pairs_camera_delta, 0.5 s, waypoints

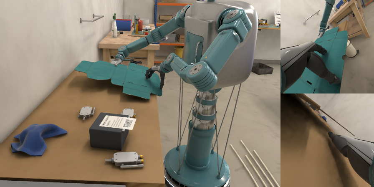R -190 -118 1580, -20 98 6, -41 -2 -91, 30, tips 55 104 74, 27 144 97, 5 153 102. L 85 -68 1323, -19 80 57, 60 55 -58, 96, tips 15 10 123, 21 -105 124, 4 -107 125. Base. Camera 1331, 2 -92 -40

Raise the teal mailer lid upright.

R: position x=-2 y=+9 z=-25 rotation rx=+0.1 ry=+0.3 rz=+0.0 index index_x=+0 index_y=+0 index_z=+0 middle middle_x=+0 middle_y=+0 middle_z=+0 | L: position x=-13 y=-18 z=+1 rotation rx=-5.2 ry=-7.3 rz=-10.6 grip=-1 thumb thumb_x=+0 thumb_y=+2 thumb_z=+1 index index_x=+0 index_y=+0 index_z=+0 middle middle_x=+0 middle_y=+0 middle_z=+0
